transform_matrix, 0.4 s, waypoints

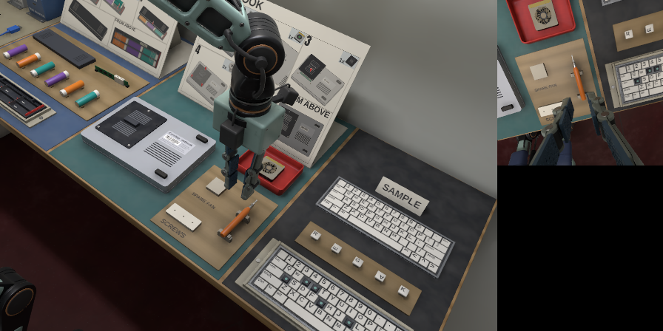R 454 -323 146, -1 0 -100, 0 -100 0, 26. Base. Camera 21 -596 739, 59 35 -73, 59 -80 9
matrix: 1.000 0.000 -0.006 0.454 0.000 -1.000 0.002 -0.323 -0.006 -0.002 -1.000 0.146; gripper: 0.026
base: 0.000 0.000 0.000

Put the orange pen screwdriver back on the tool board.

done
